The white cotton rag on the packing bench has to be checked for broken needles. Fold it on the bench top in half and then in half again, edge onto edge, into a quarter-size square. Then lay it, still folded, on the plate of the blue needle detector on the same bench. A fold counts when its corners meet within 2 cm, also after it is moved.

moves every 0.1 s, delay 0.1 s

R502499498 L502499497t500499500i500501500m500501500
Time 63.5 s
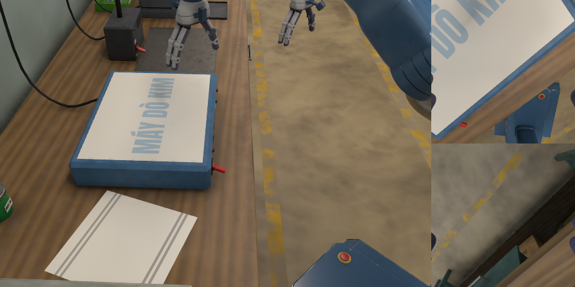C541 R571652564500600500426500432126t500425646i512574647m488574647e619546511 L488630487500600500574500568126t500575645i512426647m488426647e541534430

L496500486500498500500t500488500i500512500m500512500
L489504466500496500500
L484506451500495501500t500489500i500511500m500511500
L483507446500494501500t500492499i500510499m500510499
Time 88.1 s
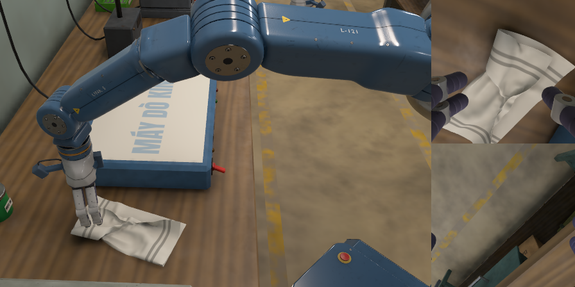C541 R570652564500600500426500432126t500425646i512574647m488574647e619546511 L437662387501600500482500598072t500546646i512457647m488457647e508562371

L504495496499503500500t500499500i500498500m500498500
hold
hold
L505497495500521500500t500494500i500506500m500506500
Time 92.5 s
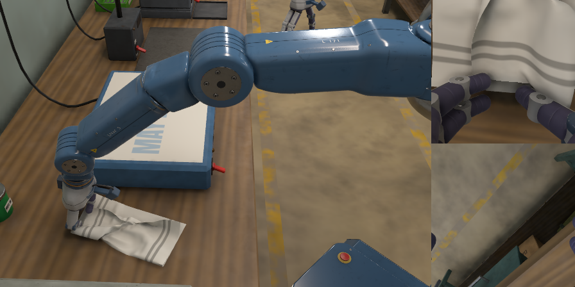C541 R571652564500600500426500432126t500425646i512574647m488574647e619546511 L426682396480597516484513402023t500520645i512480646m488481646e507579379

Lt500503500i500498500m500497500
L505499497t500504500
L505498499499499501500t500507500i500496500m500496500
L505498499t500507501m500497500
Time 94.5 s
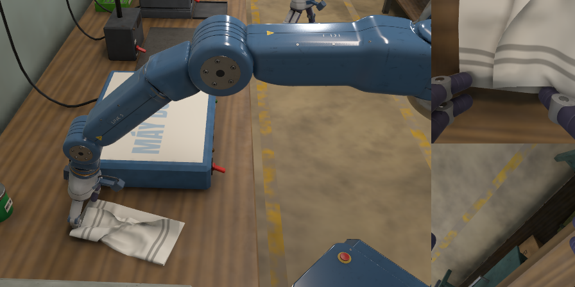C541 R571652564500600500426500432126t500425646i512574647m488574647e619546511 L426682401476597511485507401064t500543646i512463646m488463646e507576383

Lt500476495i500517497m500517497
Lt500476495i500516497m500516497
L504494495503500499500t500487497i500511498m500511498
L503489494505501499500t500496500i500506500m500506500
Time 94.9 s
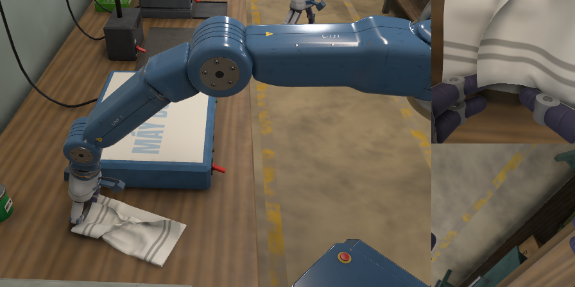C541 R570652564500600500426500432126t500425646i512574647m488574647e619546511 L426683400477597511485508401026t500522642i512479644m488479644e507576383

L503487493505501499500t500504502i500498501m500499501
L503489492504500499500t500508503i500492502m500492502
L504493492t500512503i500487502m500487502
L504496492501499499500t500507502i500491502m500491502
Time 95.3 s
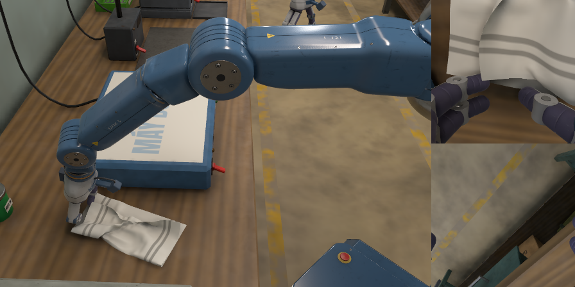C541 R571652564500600500426500432126t500425646i512574647m488574647e619546511 L426680399479596518484515402030t500525644i512477645m488478645e507575380

L503496492501499499500
L503496492502500500500
L505496492502500499500t500491499i500507499m500507499
L505496492502499499500t500481494i500515496m500515496
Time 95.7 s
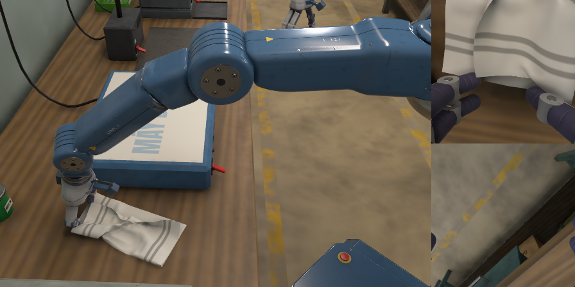C541 R570652564500600500426500432126t500425646i512574647m488574647e619546511 L425680398481596521484518403043t500530645i512471647m488471647e507577378

L504496493502499499500t500474491i500521494m500521494
L504496493502499499500t500478491i500519494m500519494
L505497493502500498500t500485495i500514496m500514496
L506496493502500498500t500515508i500491505m500491505
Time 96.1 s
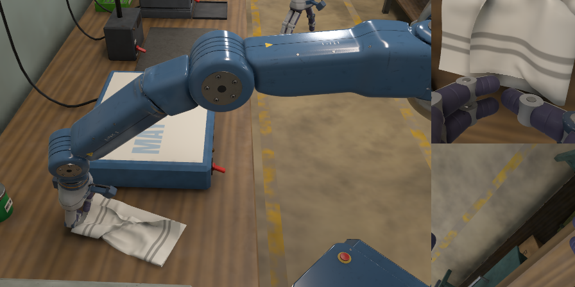C541 R570652564500600500426500432126t500425646i512574647m488574647e619546511 L425680396483596525485522404000t500503636i512493641m488493641e507581378

L507498495500499500500t500517508m500487506
L506499497496499502500t500517507
L506499498495499502500
hold
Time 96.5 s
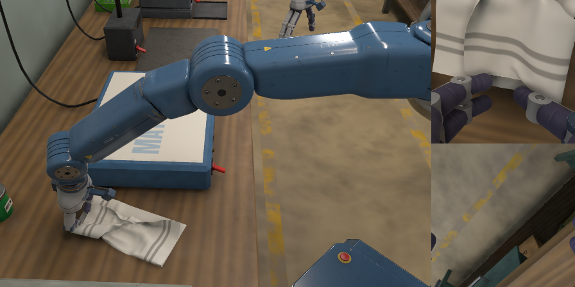C541 R571652564500600500426500432126t500425646i512574647m488574647e619546511 L425681396483596522486519403022t500520645i512481646m488481646e507581379

hold
hold
hold
L507497497497502503500t500502500i500498500m500498500
